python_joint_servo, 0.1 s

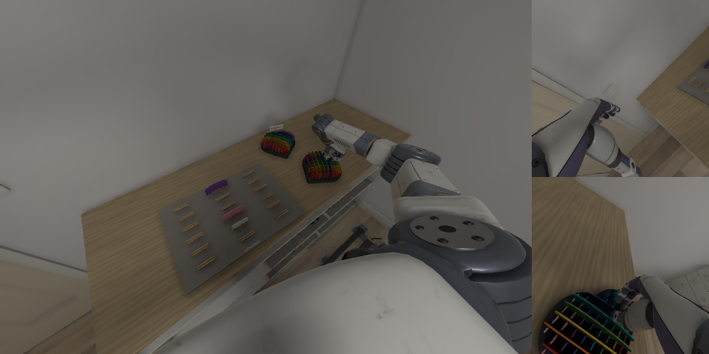R joints 50 56 -58 63 42 -90 113, 538 -584 82, 3 9 -100, -29 -95 -9, 11, tips 16 39 125, 22 67 123, 5 64 124, -10 41 67, -21 38 63. L joints -51 79 97 111 93 -99 10, 357 513 489, 0 0 -100, -100 0 0, 96, tips 15 12 123, 21 -106 124, 4 -106 125, -13 -107 122, -28 -104 102. Torso joints 831. Base. Head -26 50. Camera 119 -34 688, 57 -28 -77, -44 -90 0
right.servo_j([0.873, 0.970, -1.012, 1.103, 0.737, -1.569, 1.980])
right.gripper.move(0.011)
right.move_thumb(0.016, 0.039, 0.125)
right.move_index(0.022, 0.067, 0.123)
right.move_middle(0.005, 0.064, 0.124)
right.move_ring(-0.010, 0.041, 0.067)
right.move_little(-0.021, 0.038, 0.063)
left.servo_j([-0.886, 1.375, 1.698, 1.934, 1.624, -1.728, 0.172])
left.gripper.move(0.096)
left.move_thumb(0.015, 0.012, 0.123)
left.move_index(0.021, -0.106, 0.124)
left.move_middle(0.004, -0.106, 0.125)
left.move_ring(-0.013, -0.107, 0.122)
left.move_little(-0.028, -0.104, 0.102)
torso.move(0.831)
base.move(0.000, 0.000, 0.000)
head.move(-0.460, 0.879)

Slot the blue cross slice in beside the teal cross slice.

right.servo_j([0.877, 0.975, -1.010, 1.112, 0.738, -1.579, 1.980])
right.gripper.move(0.014)
right.move_thumb(0.015, 0.036, 0.125)
right.move_index(0.021, 0.064, 0.123)
right.move_middle(0.004, 0.065, 0.124)
right.move_ring(-0.011, 0.040, 0.067)
left.servo_j([-0.887, 1.375, 1.698, 1.934, 1.624, -1.727, 0.171])
head.move(-0.459, 0.879)
